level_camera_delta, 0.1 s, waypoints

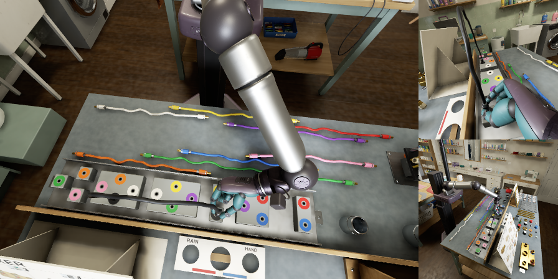R 29 562 37, -39 69 -61, -85 0 53, 4, tips 14 33 124, 16 59 125, 7 45 63, -10 43 55, -22 42 50. Base. Camera 1506, 1 91 42, 100 -1 0

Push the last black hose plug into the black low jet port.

R499502501501500499496t502511497i502490496m500500499r500500500l500500500 B499500500
